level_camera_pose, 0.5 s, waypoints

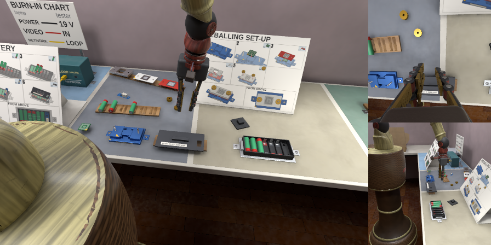R 16 459 578, -11 99 3, 99 12 -10, 26. Base. Camera 569, 1 69 73, 100 -2 0
R504615394489599503599512490026 B500500500

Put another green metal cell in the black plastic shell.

R458616414497600500600503491026
